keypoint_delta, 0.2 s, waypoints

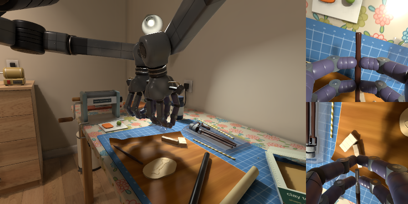R 56 205 597, 21 95 23, -66 31 -69, 0, tips 22 -7 176, 22 8 175, -22 12 175, -22 -11 175. L -39 223 687, 0 100 0, 69 0 73, 3, tips 22 12 155, 22 -10 155, -22 -10 155, -22 13 155. Camera 1047, 1 22 98, 100 -4 0

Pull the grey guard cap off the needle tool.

R505499496500501499500501499t500508495i500488493m500485493r500515493 L500500500497500497503500504t500489493i500517489m500517489r500482489
